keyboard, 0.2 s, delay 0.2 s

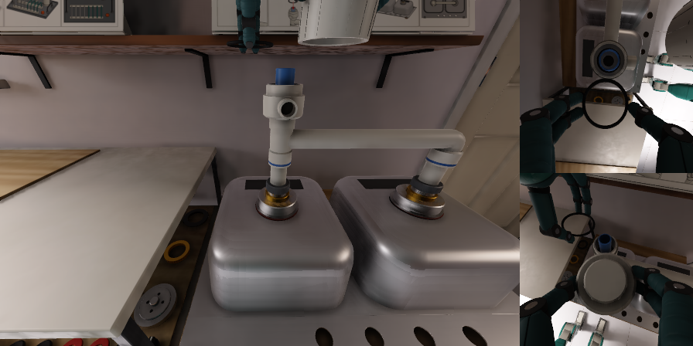R 86 -78 253, -20 81 55, 94 0 35, 69, tips 0 -45 145, 12 41 147, -12 42 147. L -18 -49 356, 0 100 1, 5 1 -100, 62, tips 0 39 146, 12 -40 147, -12 -40 147. Base. Head 0 30. Camera 267, 0 50 87, 100 0 0

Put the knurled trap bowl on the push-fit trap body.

R> x15 L> x2 B 0 -15 0.0
